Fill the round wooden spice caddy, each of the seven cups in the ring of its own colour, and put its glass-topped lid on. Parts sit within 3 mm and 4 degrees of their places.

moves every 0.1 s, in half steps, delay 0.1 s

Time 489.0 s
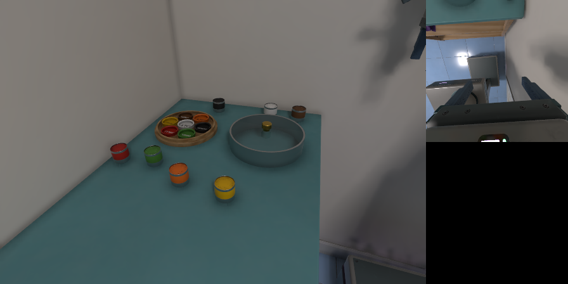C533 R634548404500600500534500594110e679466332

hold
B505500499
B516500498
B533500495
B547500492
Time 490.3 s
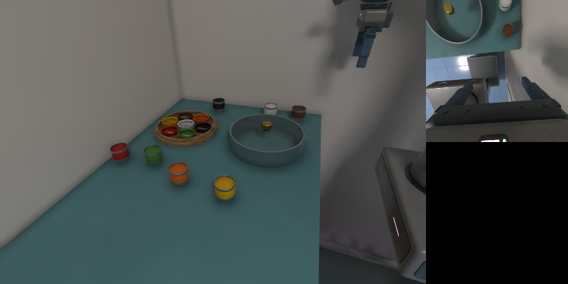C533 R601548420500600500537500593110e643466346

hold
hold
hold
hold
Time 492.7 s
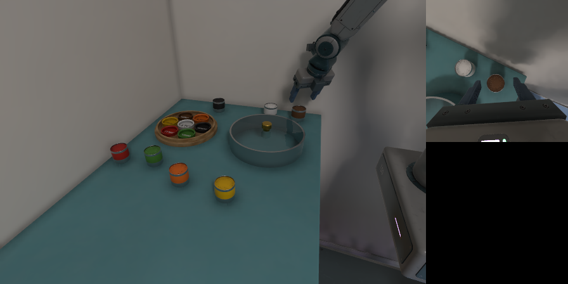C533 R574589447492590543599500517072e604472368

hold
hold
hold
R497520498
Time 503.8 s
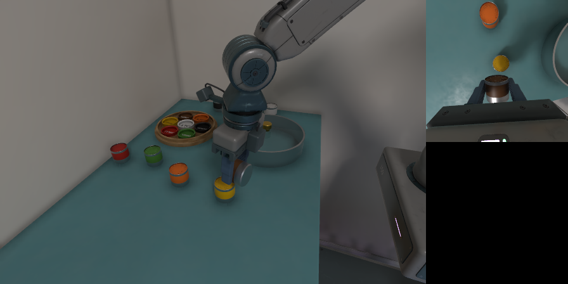C533 R506583333491599506549499587048e585478343

R495528387498460499500
R495548405498462499500
R495564426500466500500
R499566456499478502500
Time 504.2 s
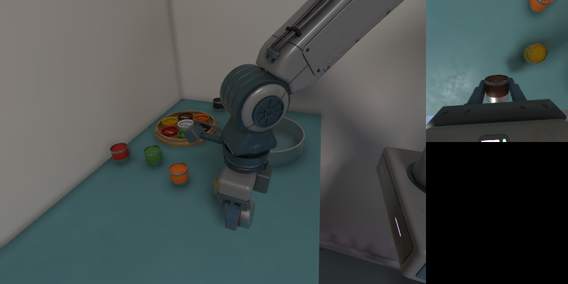C533 R505592316490599503527499596048e579482337

R501554481499488502500
R502542497
R500536500
R500530500
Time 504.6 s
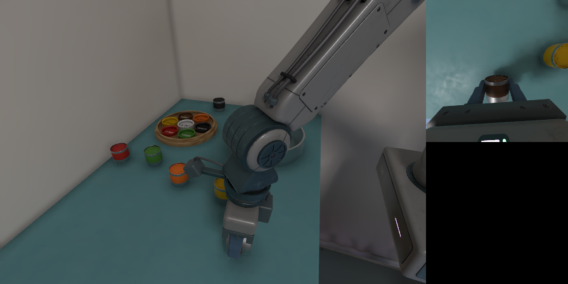C533 R506602314490599502522500598048e575486335

R499522502
R502512501
hold
hold
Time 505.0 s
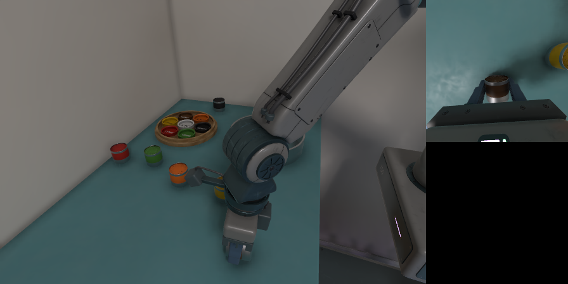C533 R506605314490599502522500598048e573487335

hold
R499500502500500500524
hold
hold
hold
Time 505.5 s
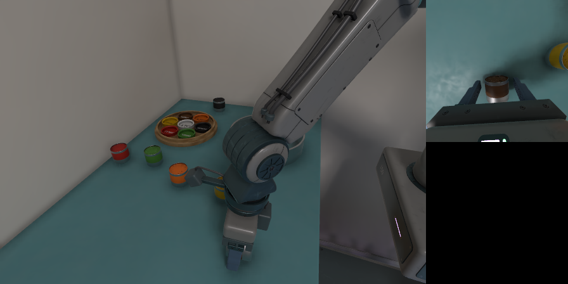C533 R505605314490599502522500598072e573487335

R501498498499500497500
R503488499498500492500
R504476501496500485500
R506472499494500477500
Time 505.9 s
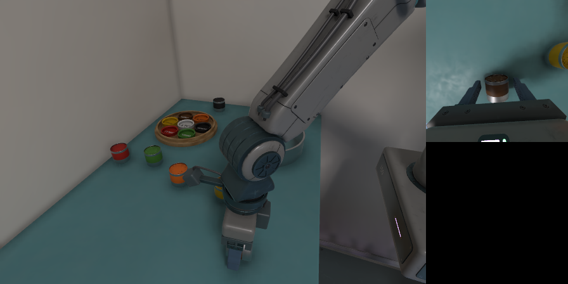C533 R506602314495600501522500598072e573487337

R508478498492500466500
R508484496492500463500
R508484498490500464500
R508482498491500467500
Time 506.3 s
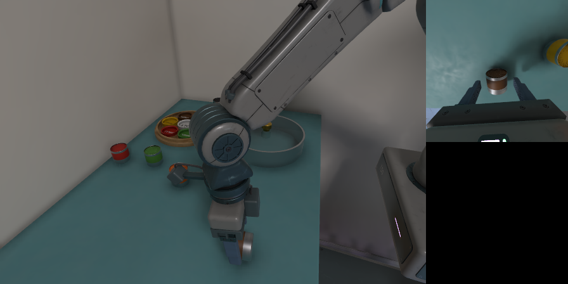C533 R508598313518598496522500598072e566492340

R508484498492500466500
R507484497492500466500
R507484497492500466500
R507482500493502468500
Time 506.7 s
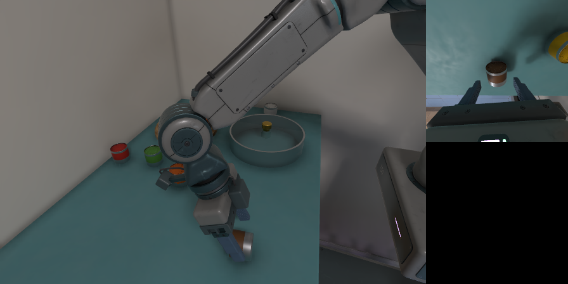C533 R509594313544590490522500598072e559500342

R506484499493502468500
R503482499493500468500
R500482500491500470500
R492486502494500477500
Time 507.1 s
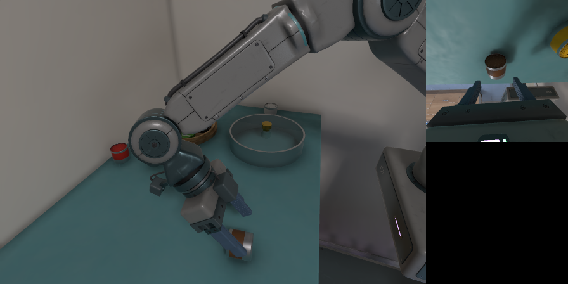C533 R510591313559579486522500597072e552509344

R488492504497500483500
R489498502
R496500502499500497500
hold
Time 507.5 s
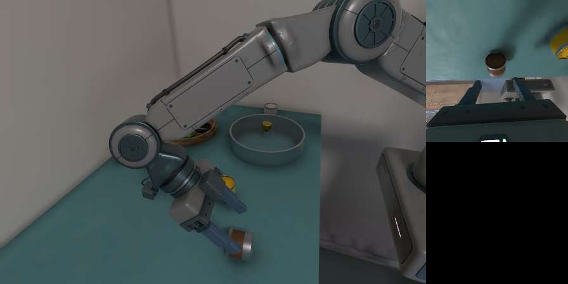C533 R508590313565574485522500597072e549515344

hold
hold
R500522500500502500500
R499544502500504500500
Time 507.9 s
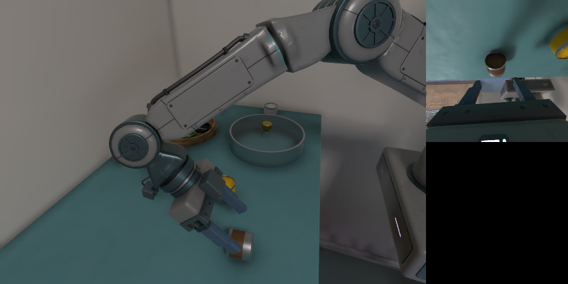C533 R508591313565574485523500597072e549515344

R499554502
R499546502
R500540500499500502500
R500536500
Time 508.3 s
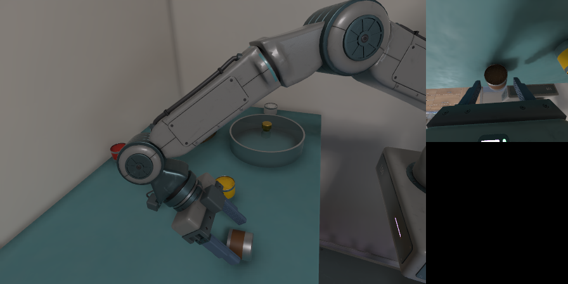C533 R508602314565574484524500597072e546520344

R500522500
hold
hold
R502500501500500500469
hold
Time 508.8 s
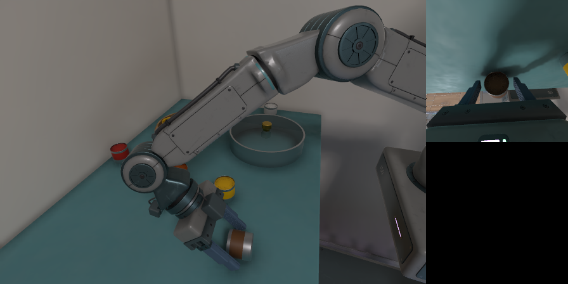C533 R508604314565574484524500597058e546521344

hold
hold
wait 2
R499478502502500501490
R497456505502500504500
